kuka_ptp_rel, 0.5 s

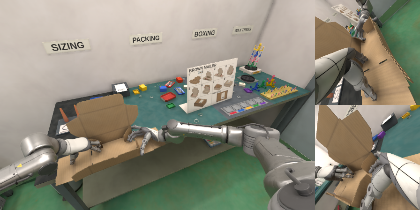R joints 36 51 -55 96 131 -14 10, 616 -93 854, -15 96 -25, 99 14 -9, 104, tips 6 -39 114, 25 143 111, 7 87 135, -7 84 131. L joints 49 52 -67 109 57 -42 -9, 630 128 840, 23 5 -97, -28 96 -2, 104, tips 9 10 133, 26 -112 135, 7 -112 135, -11 -44 72. Torso joints 733. Base. Head -23 37. Camera 131 -34 1447, 74 -31 -60, -39 -92 0

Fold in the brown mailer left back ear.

R: PTP_REL {A1 0.00, A2 0.06, A3 -0.03, A4 0.10, A5 0.00, A6 0.07, A7 0.02}
L: PTP_REL {A1 1.80, A2 -2.32, A3 -0.34, A4 -3.10, A5 1.80, A6 -0.71, A7 -0.90}
L: GRIP(103.6)
L: SET_middle({middle_x 0.2, middle_y -1.0, middle_z 0.3})
